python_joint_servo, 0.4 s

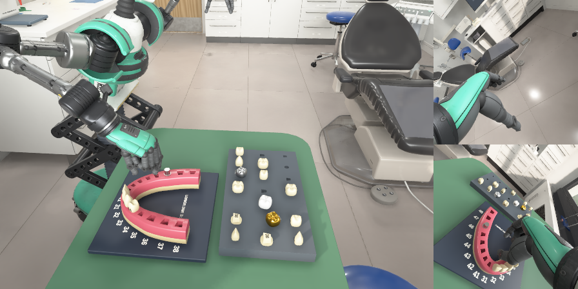R joints 78 130 -73 104 131 -49 -42, 341 -600 112, 0 0 -100, 100 10 0, 19, tips 14 23 125, 15 71 125, 6 43 74, -10 40 66, -22 39 59. L joints 8 75 60 118 87 -105 16, 408 435 279, 0 0 -100, -100 0 0, 96, tips 15 12 123, 21 -106 124, 4 -106 125, -13 -107 122, -28 -104 102. Torso joints 114. Base. Camera 584 -1186 584, -10 83 -55, 99 11 -1
right.servo_j([1.362, 2.270, -1.274, 1.809, 2.288, -0.859, -0.729])
right.gripper.move(0.019)
right.move_thumb(0.014, 0.023, 0.125)
right.move_index(0.015, 0.071, 0.125)
right.move_middle(0.006, 0.043, 0.074)
right.move_ring(-0.010, 0.040, 0.066)
right.move_little(-0.022, 0.039, 0.059)
left.servo_j([0.146, 1.317, 1.039, 2.066, 1.514, -1.833, 0.285])
left.gripper.move(0.096)
left.move_thumb(0.015, 0.012, 0.123)
left.move_index(0.021, -0.106, 0.124)
left.move_middle(0.004, -0.106, 0.125)
left.move_ring(-0.013, -0.107, 0.122)
left.move_little(-0.028, -0.104, 0.102)
torso.move(0.114)
base.move(0.000, 0.000, 0.000)

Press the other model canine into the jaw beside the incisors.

right.servo_j([1.131, 2.143, -1.026, 1.901, 2.109, -0.724, -0.356])
right.move_thumb(0.015, 0.023, 0.125)
right.move_index(0.015, 0.070, 0.125)
right.move_middle(0.006, 0.044, 0.073)
